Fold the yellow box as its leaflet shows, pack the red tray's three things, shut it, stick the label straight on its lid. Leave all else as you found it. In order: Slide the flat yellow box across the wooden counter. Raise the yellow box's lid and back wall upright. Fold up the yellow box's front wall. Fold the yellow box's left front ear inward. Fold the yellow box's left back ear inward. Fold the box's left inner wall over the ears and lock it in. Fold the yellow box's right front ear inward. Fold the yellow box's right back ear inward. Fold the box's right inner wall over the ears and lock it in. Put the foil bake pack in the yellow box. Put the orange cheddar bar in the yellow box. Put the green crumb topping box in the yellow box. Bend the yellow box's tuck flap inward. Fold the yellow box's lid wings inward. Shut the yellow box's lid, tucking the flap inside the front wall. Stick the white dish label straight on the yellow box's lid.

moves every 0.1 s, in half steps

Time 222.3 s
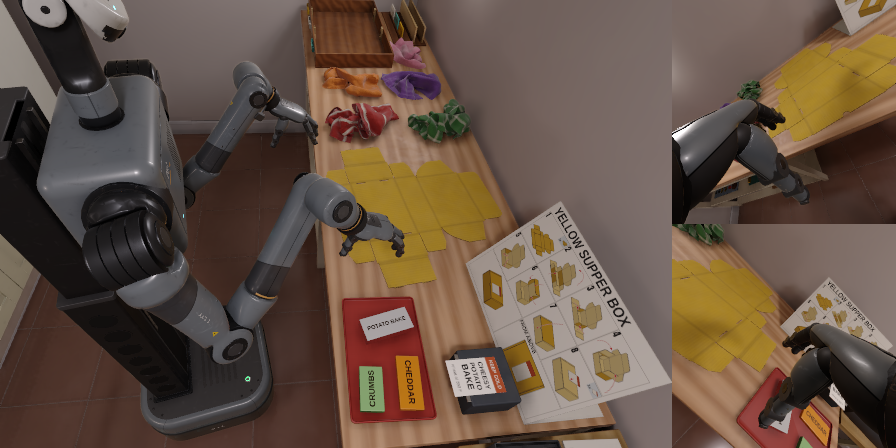C551 R534682380499600499596501529096t517487622i529606624m506607625r482607621e460692331 L484684474500600500404500471096t517513622i529394623m506393625r482393621e409696431

hold
B500500502
B500500507
B500500516
B500500524
R500500503 L498500501 B500500531
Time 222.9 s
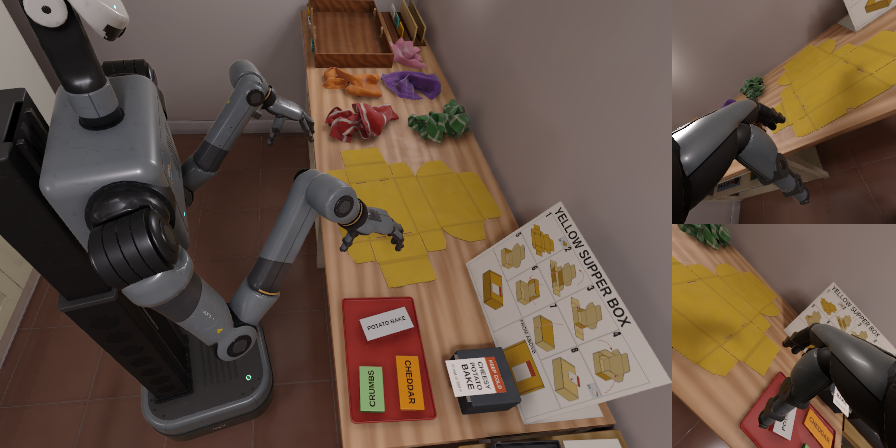C551 R534682385499600500595501533096t517487622i529606624m506607625r482607621e462692333 L480684477500600500406500467096t517513622i529394623m506393625r482393621e407696432

B500500538
L498500501 B500500545
B500500550
R498500501 L498500501 B500500555
B500500561
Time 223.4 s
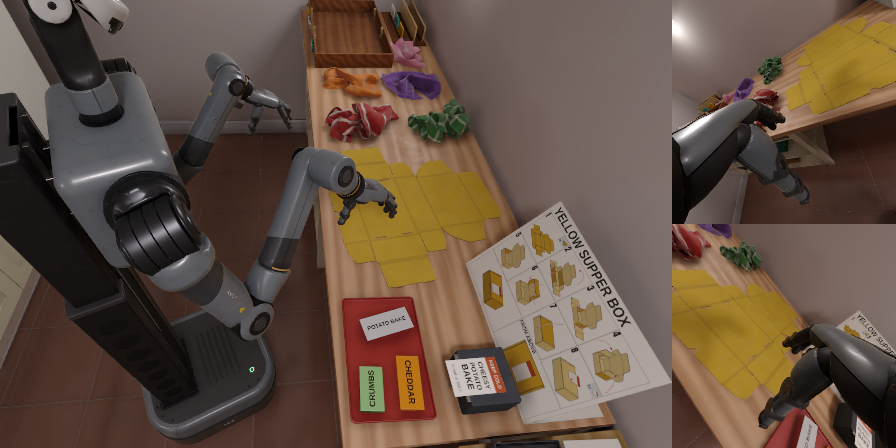C551 R531682408500600499587501548096t517487622i529606624m506607625r482607621e470692345 L462684489500600500413500451096t517513622i529394623m506393625r482393621e399696432

R498498501 B500500566
B500500571
R498500501 Le506498495 B500500575
L497500500 B500500578
B500500581
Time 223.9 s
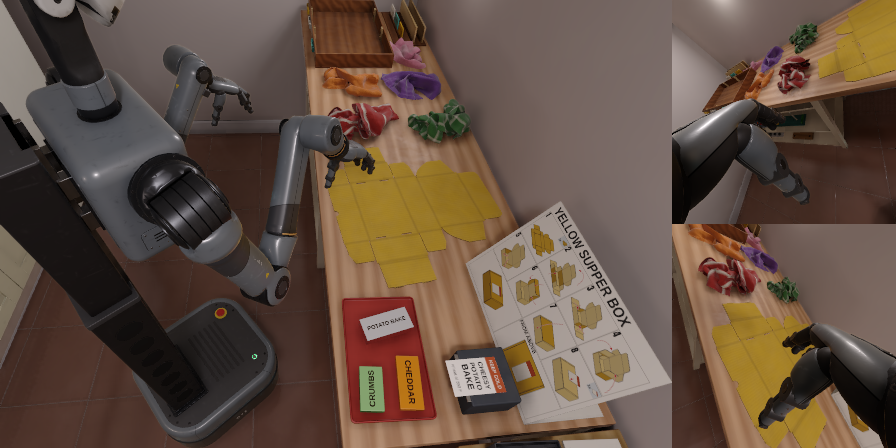C551 R521682439500600499573501568096t517487622i529606624m506607625r482607621e477692364 L435684500500600500427500432096t517513622i529394623m506393625r482393621e386696428

B500500583
B500500584
B500500584
B500500584
B500500583
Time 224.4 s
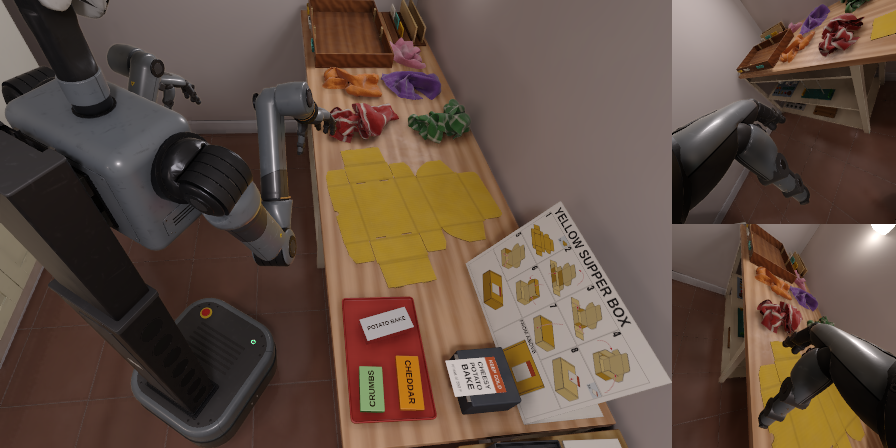C551 R495682475500600499546501589096t517487622i529606624m506607625r482607621e479692388 L392684504500600500454500411096t517513622i529394623m506393625r482393621e372696421

B500500582
B500500579
B500500576
B500500571
B500500567
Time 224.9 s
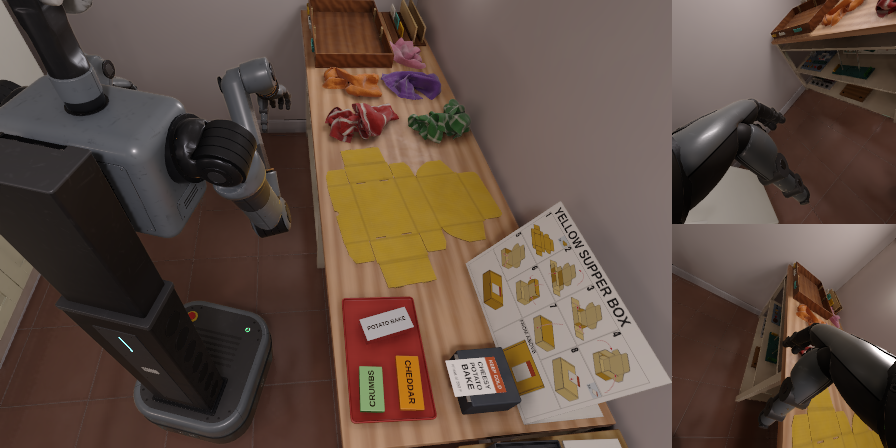C551 R463682498500600499518501598096t517487622i529606624m506607625r482607621e474692410 L357684496500600500482500402096t517513622i529394623m506393625r482393621e362696411

B500500562
B500500557
L501500502 B500500551
B500500546
R503500500 B500500539
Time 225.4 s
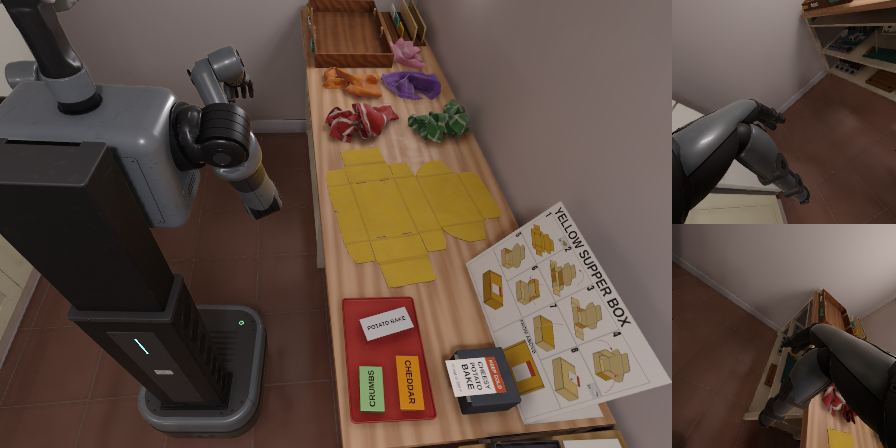C551 R437682508501600499497501600096t517487622i529606624m506607625r482607621e466692425 L334684484501600500503500400096t517513622i529394623m506393625r482393621e357696402

B500500532
B500500524
R502500499 B500500517
L503500500e493502498 B500500509
R503500500 B502500503
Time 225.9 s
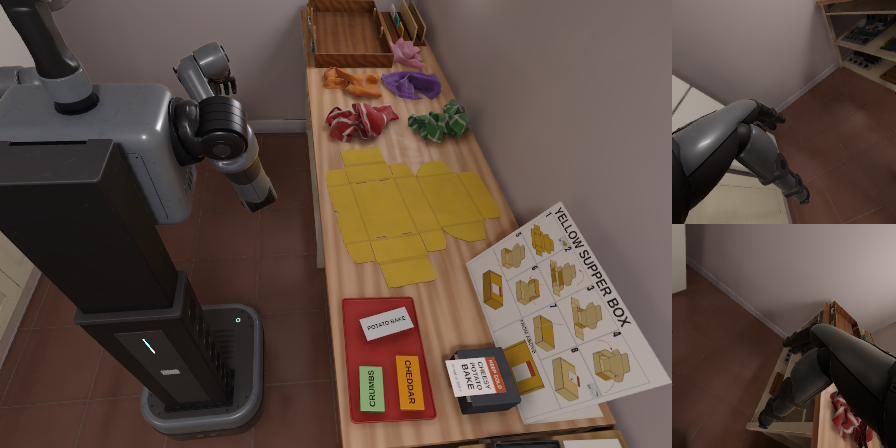C551 R427682511501600499489501599096t517487622i529606624m506607625r482607621e463692430 L326684478500600500512500401096t517513622i529394623m506393625r482393621e355696398

B510500500
B523500500
R500502506 B537500500
B548500500
B556500500
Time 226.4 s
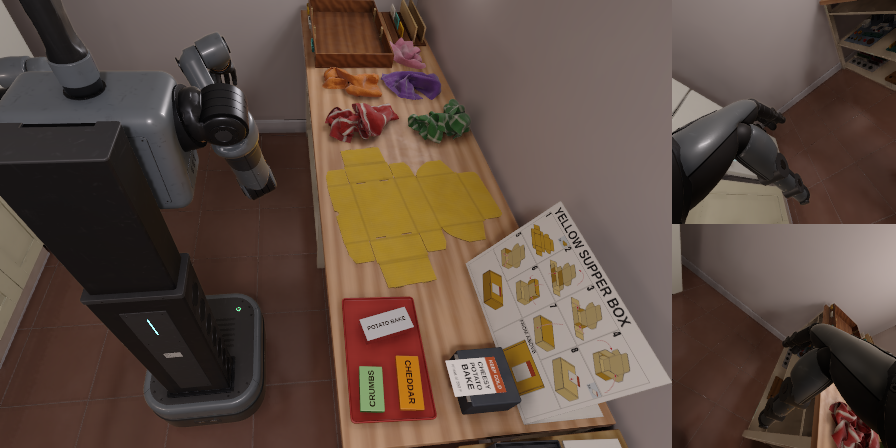C551 R425681525500600500488500599096t517487622i529606624m506607625r482607621e461693445 L324684492500600500512500401096t517513622i529394623m506393625r482393621e353696412

B560500500
B561500500
B558500501
B553500501
B545500501
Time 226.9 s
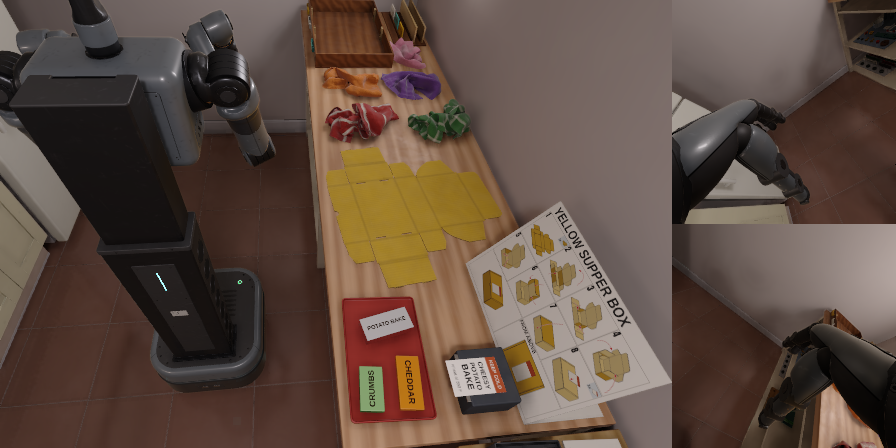C551 R422682558501600499488501599096t517487622i529606623m506607625r482607621e457692477 L321684525500600500512500401096t517513622i529394623m506393625r482393621e350696444

L500498497 B533500500
B520500500
hold
B500500496
B499500489
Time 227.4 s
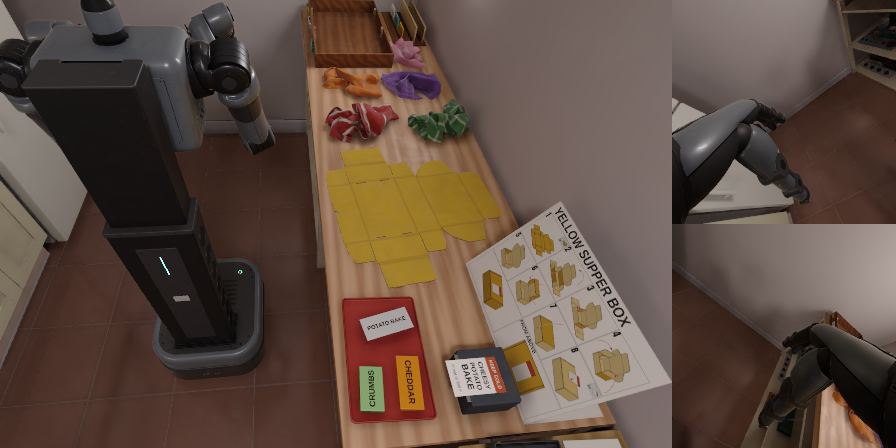C551 R421682567501600499488501599096t517487622i529606623m506607625r482607621e456692486 L320684534500600500512500401096t517513622i529394623m506393625r482393621e348696454

B500500481
B500500474
B500500468
R502500499 L503498500 B500500462
R502498496 B500500456
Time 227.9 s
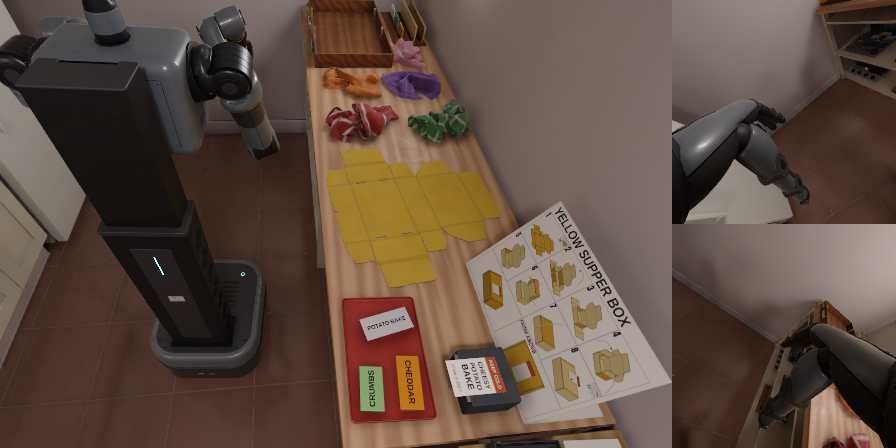C551 R434682564500600499499501600096t517487622i529606623m506607625r482607621e461692480 L330684542500600500502500400096t517513622i529394623m506393625r482393621e350696459

B500500451
B500500445
B500500441
R502500499 B500500436
L502500499 B500500431
